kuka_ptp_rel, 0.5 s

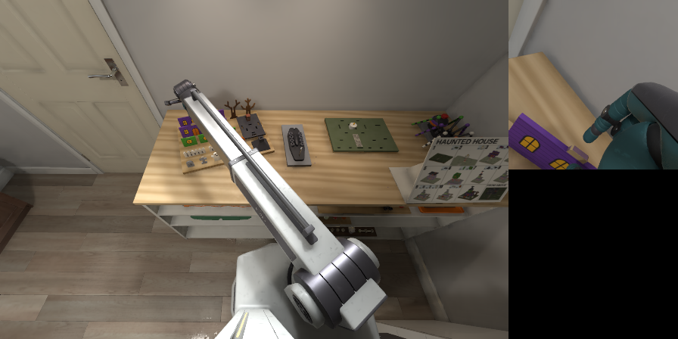R joints -34 89 321 -13 -53 21, 815 500 119, 1 0 -100, 96 30 1, 7, tips 22 27 123, 21 69 123, 6 29 74, -8 26 70, -17 29 63. Torso joints 613. Base. Head 0 57. Camera 24 172 799, 54 0 -84, 0 -100 0

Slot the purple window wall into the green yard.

PTP_REL {A1 0.08, A2 -1.60, A3 1.8, A4 -0.22, A5 1.58, A6 0.36}
GRIP(6.9)
